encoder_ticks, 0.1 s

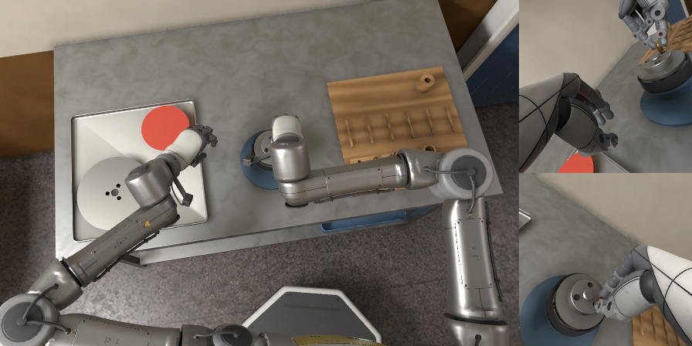R joints 100 20 -74 103 64 -94 101, 587 167 143, 0 0 -100, 100 3 0, 0, tips 17 40 134, 17 62 135, 7 49 68, -11 46 60. L joints 37 105 -47 133 56 -20 45, 571 359 114, 30 -16 -94, -84 43 -34, 22, tips 15 -32 134, 25 -70 136, 6 -69 136, -11 -70 131. Torso joints 542. Base. Camera 198 177 1138, 29 4 -95, 7 -100 -2
3191,2274,1203,3217,2773,981,3195,0,17,40,134,17,62,135,7,49,68,-11,46,60,2474,3242,1509,3558,2682,1820,2562,22,15,-32,134,25,-70,136,6,-69,136,-11,-70,131,542,0,0,2048

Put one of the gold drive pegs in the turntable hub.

3188,2274,1201,3219,2771,982,3196,0,17,50,131,19,53,132,7,49,68,-11,46,60,2474,3242,1509,3558,2682,1820,2562,22,15,-31,134,25,-69,136,6,-70,136,-11,-70,131,542,0,0,2048
